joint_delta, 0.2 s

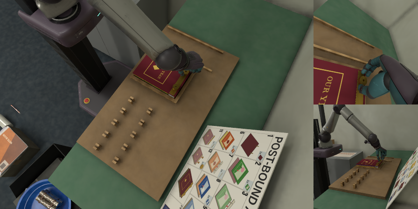R joints 16 49 18 89 37 39 -103, 588 81 69, 1 -1 -100, 35 94 0, 28, tips 15 25 125, 24 68 126, 6 68 125, -10 40 66, -21 39 59. Torso joints 717. Base. Camera 707 -290 702, -21 27 -94, 84 53 -4

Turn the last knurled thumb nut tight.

R474593509311334786346499t499502500i500500500m500500500r500500500l501500500
